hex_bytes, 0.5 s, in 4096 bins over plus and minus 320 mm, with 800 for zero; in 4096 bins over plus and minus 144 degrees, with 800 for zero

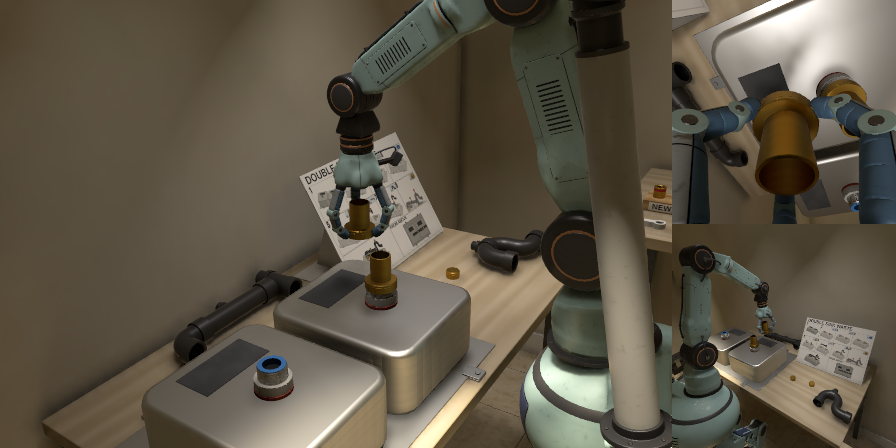R 20 479 1118, 0 100 1, 8 1 -100, 49, tips 0 -31 146, 29 17 146, -28 17 146. Base. Camera 725, -2 39 92, 100 5 0

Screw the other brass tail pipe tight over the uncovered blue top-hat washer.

5EEA967C97FA8025A6C20800800800800800800800800800800800800
